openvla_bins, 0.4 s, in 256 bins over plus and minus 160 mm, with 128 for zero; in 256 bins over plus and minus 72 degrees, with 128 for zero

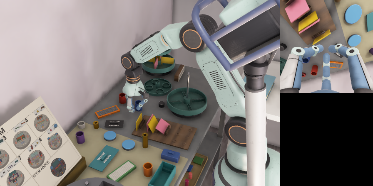R -26 69 1468, 2 83 56, -99 9 -9, 15, tips 0 -17 144, 13 7 143, -13 8 143. Base. Camera 1025, -3 -81 -58

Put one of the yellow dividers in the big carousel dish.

137 137 140 130 151 143 48 128 126 130 132 131 131 125 130 131 128 128 128
